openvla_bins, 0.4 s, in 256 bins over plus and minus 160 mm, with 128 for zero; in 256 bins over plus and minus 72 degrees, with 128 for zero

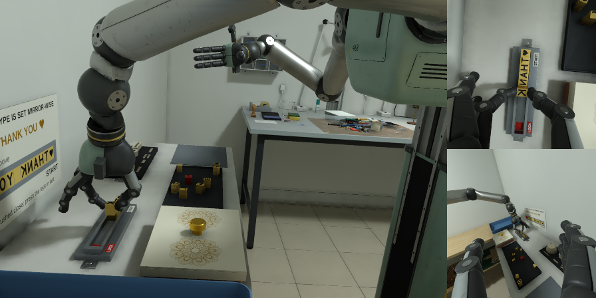R -13 -276 1076, -45 28 -85, -89 -6 45, 126, tips 0 -75 145, 23 74 147, 0 74 147, -23 74 147. L -215 101 677, -14 82 56, 99 12 7, 13, tips 0 17 145, 23 -78 145, 0 -14 146, -23 -78 145. Base. Camera 1152, 7 -96 -27

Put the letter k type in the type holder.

128 128 128 128 128 128 255 128 128 128 128 128 128 128 128 128 128 128 128 127 137 131 128 128 128 0 128 128 128 128 128 128 128 128 128 128 128 128 128 128 128
